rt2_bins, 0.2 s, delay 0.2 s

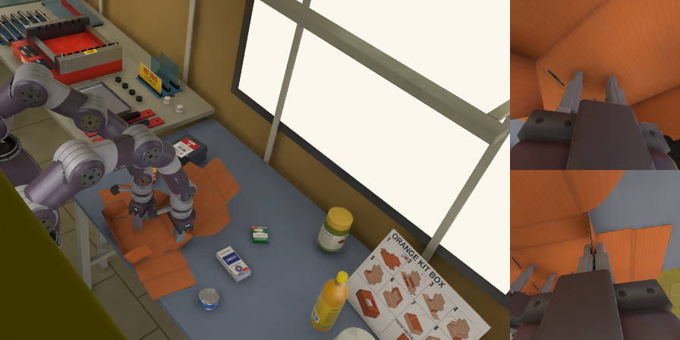R 503 -107 67, 3 0 -100, -1 -100 0, 7. L 436 44 15, 0 0 -100, -72 -70 0, 39. Base. Camera -56 -1058 1358, 49 58 -65, 84 -52 17

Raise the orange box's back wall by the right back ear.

0 116 128 116 128 128 127 240 128 128 128 128 128 128 149 128 128 128
